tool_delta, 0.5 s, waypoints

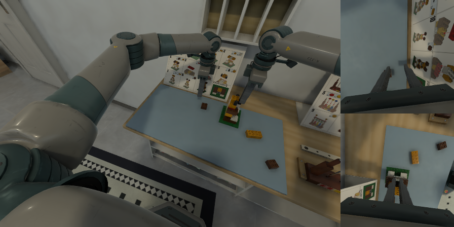R 333 437 468, 0 100 1, -42 1 -91, 13. L 169 499 601, 1 100 -1, 31 0 95, 48. Camera 577, 0 75 66, 100 0 0

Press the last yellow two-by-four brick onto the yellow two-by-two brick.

R545534502499500485535 L500500500500500500500
